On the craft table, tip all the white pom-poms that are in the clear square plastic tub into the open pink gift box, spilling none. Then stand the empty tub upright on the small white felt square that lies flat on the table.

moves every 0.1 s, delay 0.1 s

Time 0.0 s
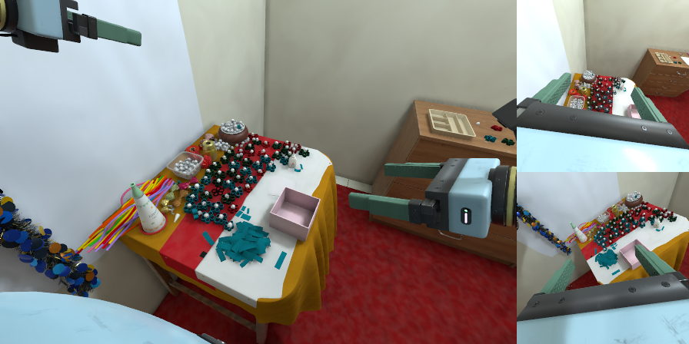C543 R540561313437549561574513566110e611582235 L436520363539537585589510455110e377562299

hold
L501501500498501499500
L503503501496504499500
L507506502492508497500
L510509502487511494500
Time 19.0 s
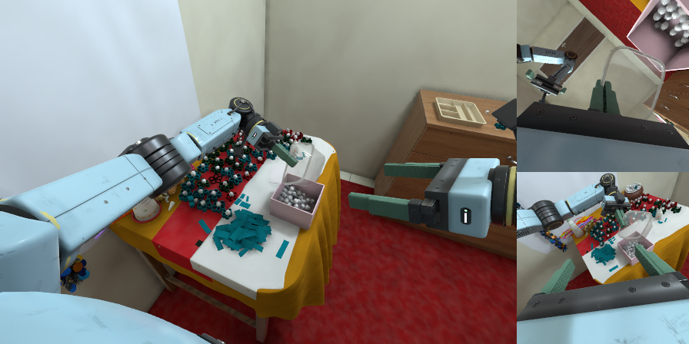C543 R540561313437549561574513566110e611582235 L521596362566536434547548574002e450567332

L489509515530518502500
L490510519529518503500
L492510522529517503500
L493510524530517502500
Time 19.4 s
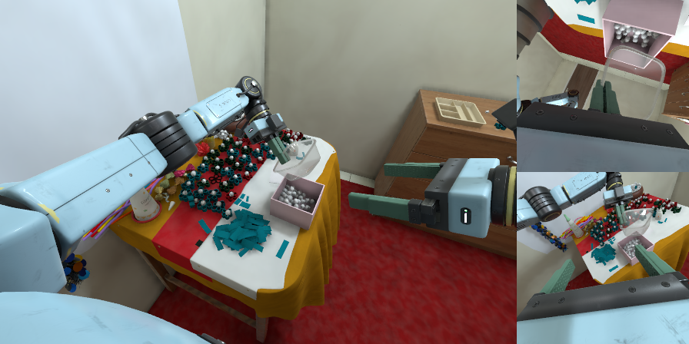C543 R540561313437549561574513566110e611582235 L516600368548565441566517573002e454558335

L493510526529517502500
L494510529529517502500
L496509531530517502500
L496509533530517502500
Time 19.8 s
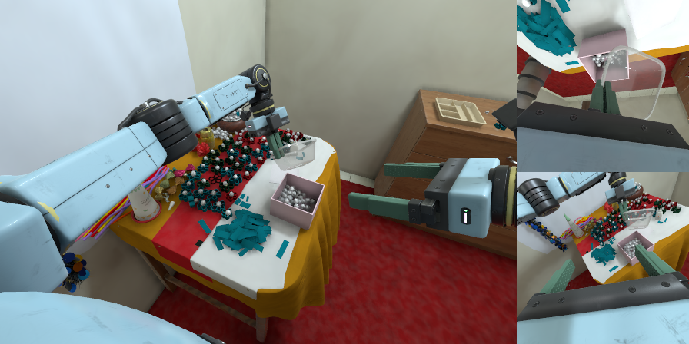C543 R540561313437549561574513566110e611582235 L514604380533588465583490554002e455553336

L496510534530517502500
L497510535529517502500
L497511534529517502500
L498512532528517502500
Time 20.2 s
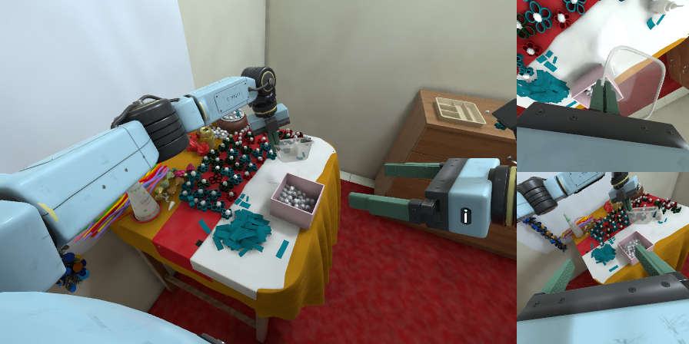C543 R540561313437549561574513566110e611582235 L512608394526597499594475522002e451553337

L497512527525515502500
L498511521520511501500
L499508513513507500500
L499506507508504500500
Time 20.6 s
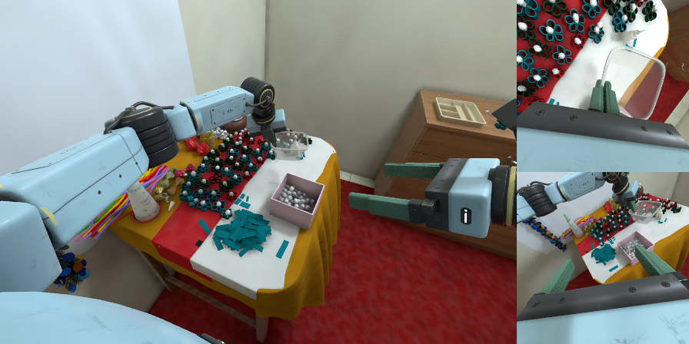C543 R540561313437549561574513566110e611582235 L511613406527592528596475491002e445557337

L499502502504502500500
L500501500
hold
hold
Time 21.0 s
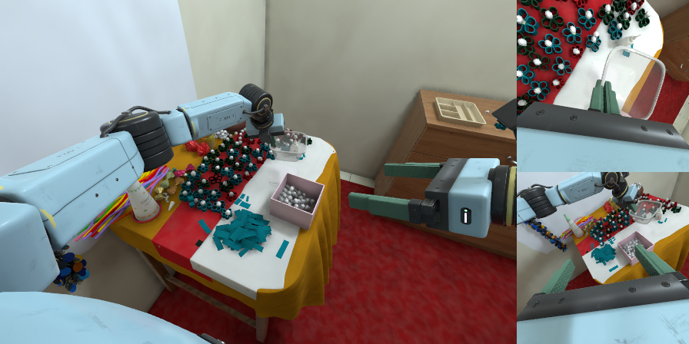C543 R540561313437549561574513566110e611582235 L511614408528590534596476485002e443558336

L500507499
L500515498
L500525497
L500531498
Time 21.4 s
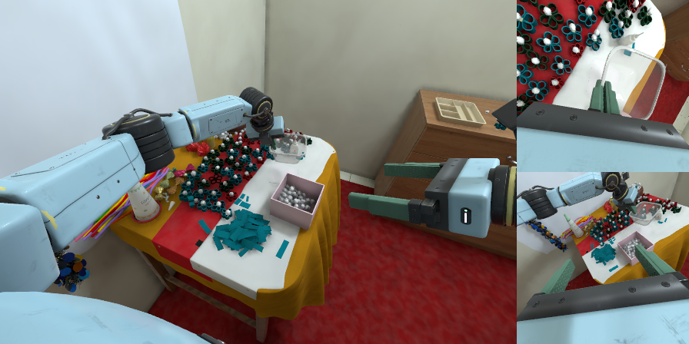C543 R540561313437549561574513566110e611582235 L511618407528590534596476485002e444559336

L500535499
L500533500
L500527500
L500521500
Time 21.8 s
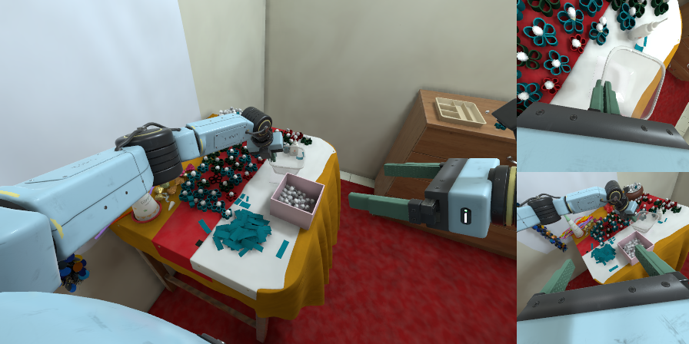C543 R540561313437549561574513566110e611582235 L511631407528590533596476486002e448565334

L500515500
L500509500
L500504500
hold
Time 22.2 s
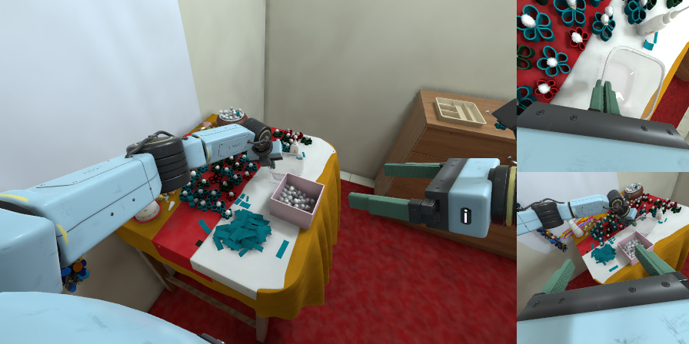C543 R540561313437549561574513566110e611582235 L511638407528590534596476486002e451568332

hold
L500502500500500501518
hold
L500501500500500500500
